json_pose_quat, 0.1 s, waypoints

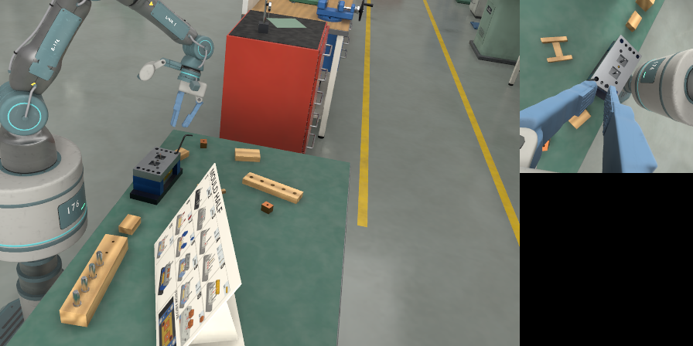R 395 246 186, -11 -44 -89, -94 -26 24, 17. Base. Camera 906 -1093 924, -14 83 -53, 97 23 11
{"arm": {"position": [0.395, 0.246, 0.186], "rotation": [0.214, 0.789, -0.569, 0.087], "gripper": 0.017}, "base": [0.000, 0.000, 0.000]}

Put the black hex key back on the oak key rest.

{"arm": {"position": [0.384, 0.247, 0.185], "rotation": [0.234, 0.867, -0.420, 0.128]}}
